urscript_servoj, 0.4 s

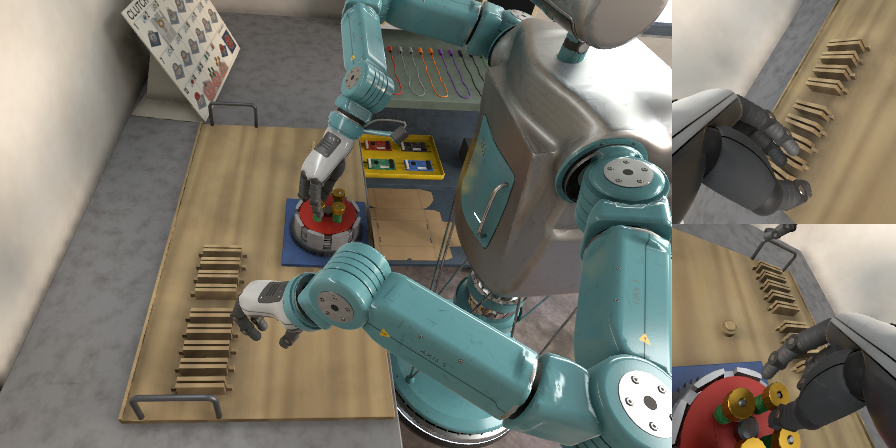R joints 110 17 -102 110 62 -56 64, 466 59 965, 2 3 -100, 75 67 3, 8, tips 3 30 125, 31 62 126, 6 44 74. L joints 83 71 -68 104 82 -61 6, 539 338 975, 0 1 -100, -90 44 0, 25, tips 15 -27 124, 24 -67 125, 6 -67 125. Torso joints 261. Base. Camera 508 676 1552, -9 -69 -72, -100 4 8
servoj([1.9196, 0.2967, -1.7763, 1.9178, 1.0793, -0.9739, 1.1132]) # right
rq_move(234) # right
set_thumb([0.003, 0.030, 0.125]) # right
set_index([0.031, 0.062, 0.126]) # right
set_middle([0.006, 0.044, 0.074]) # right
servoj([1.4512, 1.2333, -1.1822, 1.8104, 1.4305, -1.0698, 0.1067]) # left
rq_move(188) # left
set_thumb([0.015, -0.027, 0.124]) # left
set_index([0.024, -0.067, 0.125]) # left
set_middle([0.006, -0.067, 0.125]) # left
set_torso([0.261])
set_base([0.000, 0.000, 0.0000])

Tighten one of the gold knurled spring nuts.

servoj([1.9193, 0.2985, -1.7771, 1.9146, 1.0794, -0.9726, 1.1074]) # right
rq_move(255) # right
set_thumb([0.006, 0.038, 0.124]) # right
set_index([0.026, 0.053, 0.125]) # right
set_middle([0.006, 0.043, 0.074]) # right
servoj([1.4512, 1.2326, -1.1823, 1.8092, 1.4306, -1.0698, 0.1062]) # left
rq_move(187) # left
set_thumb([0.015, -0.026, 0.124]) # left
set_middle([0.006, -0.066, 0.125]) # left
set_base([0.000, 0.000, -0.0004])
